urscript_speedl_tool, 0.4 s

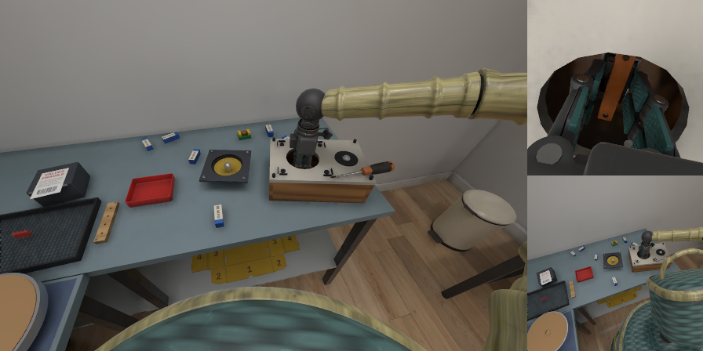R 131 506 531, 0 100 -1, 4 1 100, 33. Base. Head 3 46. Camera 567, 0 72 70, 100 0 0

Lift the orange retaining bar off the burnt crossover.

speedl(in_tool([0.001, -0.001, 0.001, 0.00, 0.00, 0.00]), a=5)
rq_move(254)
set_base([0.000, 0.000, 0.000])
set_head([0.00, 0.00])
